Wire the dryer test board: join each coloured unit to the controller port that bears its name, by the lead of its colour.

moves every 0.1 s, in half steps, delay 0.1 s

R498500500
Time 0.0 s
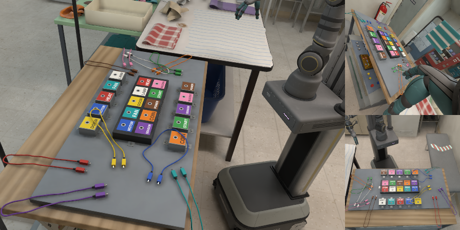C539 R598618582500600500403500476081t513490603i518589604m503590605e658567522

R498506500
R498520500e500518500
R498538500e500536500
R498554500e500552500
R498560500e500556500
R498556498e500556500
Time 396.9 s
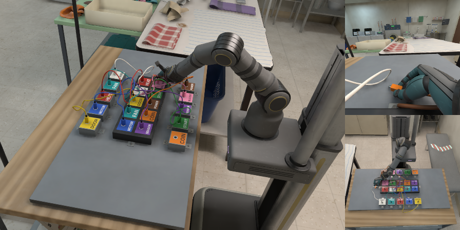C539 R498687551435568534547500588003t513529605i513551606m505536562e553604466

Rt501518493i503483493m500500497
Rt502523490i504479491
R500486502t503526488i505476488m500500497
R500460502t502526488i505475488m500500497
R503424504500498498500t502523490i505478490
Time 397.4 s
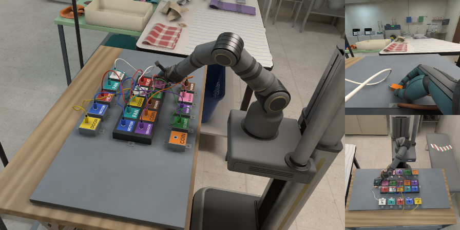C539 R498687550435568534547500588000t514531604i513550605m505537559e553603466

R507394503497496496500t501515494i503485494m500500497
R511378504497492492500t501512496i502488496
R513374504494490491500m500500497
R513378504494486489500
R513382502493484485500m500500498
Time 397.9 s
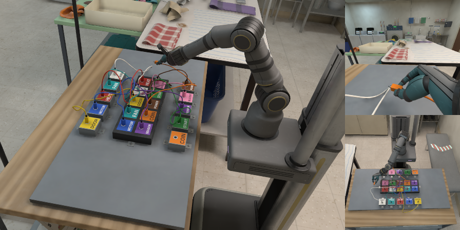C539 R500666551437572530543501590001t513530605i513550605m506537555e567591470

R514384500493482483500
R516386497493480481500
R515386495492478479500m500501499
R517386493494474475500
R518384485493470471500
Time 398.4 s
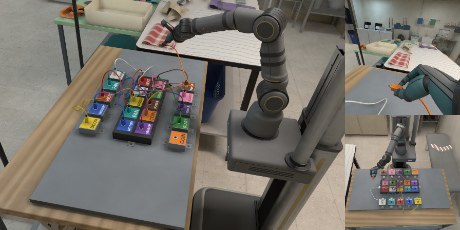C539 R503643550443580519532501595001t513530605i513550605m506537553e584583474

R520382476492464465500
R522388464493458459500
R524402449495452450500
R524426429499446445500t502515494i503485494
R523456413502444443500t502518493i503483493
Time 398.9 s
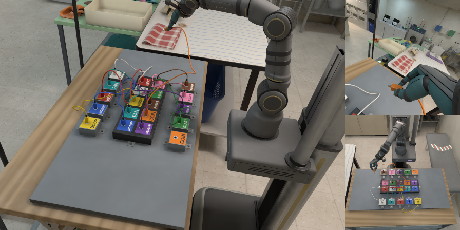C539 R508621543464593503506500600002t513530605i513550605m506538553e592581473

R520480395506442442500t502520492i504480492
R518494383512444441500t502522490i504478490
R515498367516444442500t502525488i505476488
R513500354521444444500i505475487
R513500339523444447500
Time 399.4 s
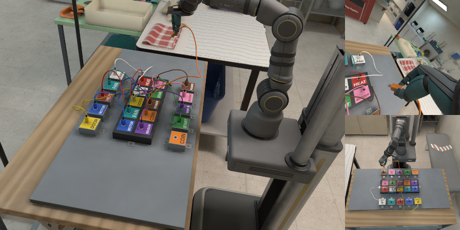C539 R514617521503600503467498594000t514531604i513550605m506538553e597580470

R509500332526446451500
R508502326529448456500
R506502326530452460500
R506502324532454464500
R506504324533456468500
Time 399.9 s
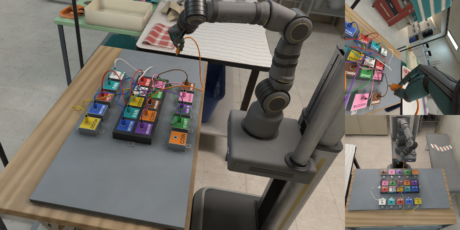C539 R517617487528592528434497575000t514531604i514550605m506538553e600580467

R504510325532458472500
R502524327530460474500
R502548337529464479500
R502576351527468481500
R502608382522474486500
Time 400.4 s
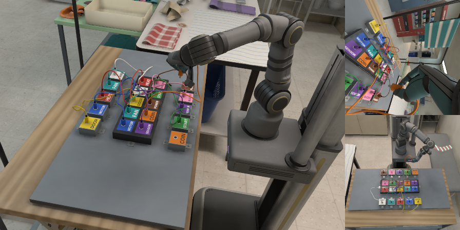C539 R517621453532576556415497553000t514531604i514550605m506538553e591581461

R501636423
R501656459508492497500e455524463
R500666486
R502660498
R500642502
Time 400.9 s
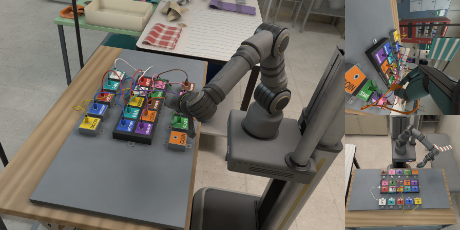C539 R518649440530569566410496544000t514531604i514550605m506538553e580586452

R500614502
R500586502
R500558502t503525488
hold
R498512502t502518493i503481492
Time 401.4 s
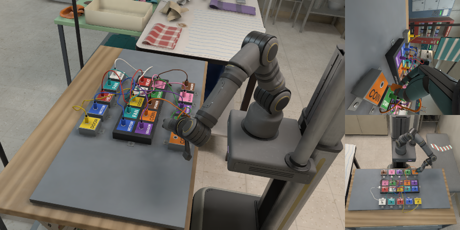C539 R518670440530569566410496544000t514531604i514550605m506538553e572592448

Rt502511496i502488495
hold
Ri501488496
R500500502t501512496
R503504504498500500500
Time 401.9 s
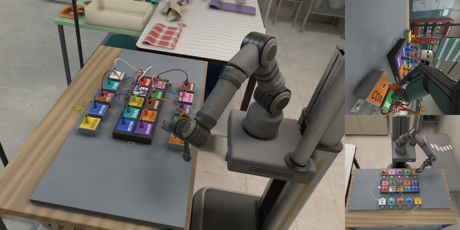C539 R518671440530569566410497544001t515530604i513550605m506538553e571592447

R505510503496500501500
R505512503
R503512504
R500510502
R498510502
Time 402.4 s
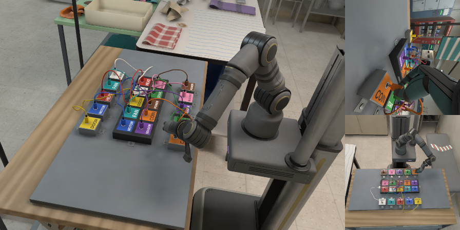C539 R518673440530570565410497544002t514530604i513550605m506538553e571592448

R498510502
R498510502
hold
Rt502514495i503485494
Rt502517494i503482493
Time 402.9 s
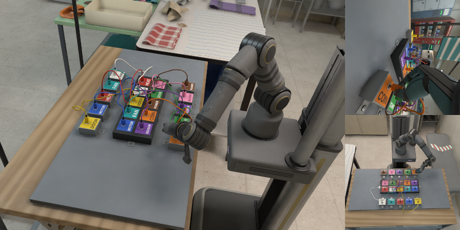C539 R518674440530570565410497544001t513530604i513550605m506538553e571593447

Rt503519492i504480491
Rt503522491i504478490
Rt504524489i505476488
R502504502t505529486i506472485
R504508501t505529485i506471484
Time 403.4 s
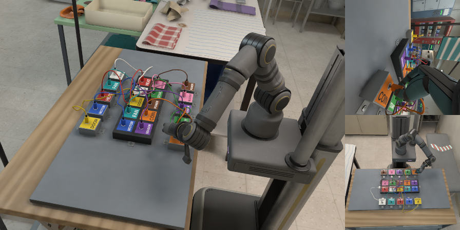C539 R518674440529570565410497544001t513531604i513550605m506538553e570593447

R504510501500498500500
R504512501500494500500t505529485
R504514501500486500500
R506514501498478498500
R506514501498472498500
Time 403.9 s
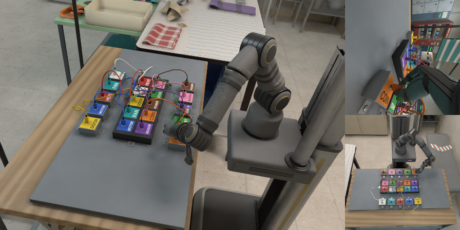C539 R519675440526570566409496541000t513531604i513550605m506538553e571593447

R507516503500466498500
R507516505500462498500
R507516505500460498500
R507508503498466498500
R503504504
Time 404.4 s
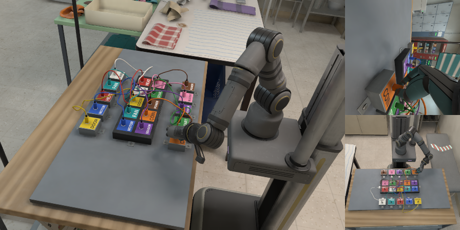C539 R519677440510570570402496518000t512532604i513551605m506538553e575589449

R499500504
Rt506526487i507469483
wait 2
R498500502t503521491i505476489
Rt501507497i502491497
Rt500499500i500501500
